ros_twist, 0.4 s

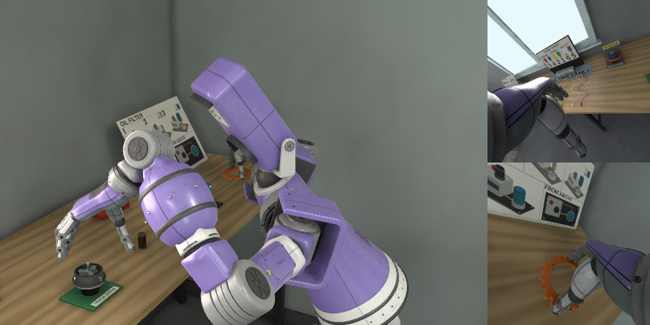R 136 -826 69, 1 -1 -100, 29 -96 1, 94, tips 15 -6 124, 24 103 125, 7 103 125, -10 41 60. L 463 308 380, 0 0 -100, -100 0 0, 96, tips 15 12 123, 21 -106 124, 4 -106 125, -13 -107 122. Base. Camera 267 1314 933, -7 -93 -36, -100 7 1

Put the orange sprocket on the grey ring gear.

right_twist: {linear: {x: 0.060, y: 0.096, z: 0.171}, angular: {x: -0.02, y: 0.01, z: 0.09}}
right_gripper: {position: 0.079}
right_thumb: {thumb_x: 0.000, thumb_y: 0.000, thumb_z: 0.000}
right_index: {index_x: 0.000, index_y: 0.000, index_z: 0.000}
right_middle: {middle_x: 0.000, middle_y: 0.000, middle_z: 0.000}
right_ring: {ring_x: 0.000, ring_y: 0.002, ring_z: -0.006}
left_twist: {linear: {x: 0.000, y: 0.000, z: 0.000}, angular: {x: 0.00, y: 0.00, z: 0.00}}
left_gripper: {position: 0.096}
left_thumb: {thumb_x: 0.000, thumb_y: 0.000, thumb_z: 0.000}
left_index: {index_x: 0.000, index_y: 0.000, index_z: 0.000}
left_middle: {middle_x: 0.000, middle_y: 0.000, middle_z: 0.000}
left_ring: {ring_x: 0.000, ring_y: 0.000, ring_z: 0.000}
cmd_vel: {linear: {x: 0.000, y: 0.000}, angular: {z: 0.000}}
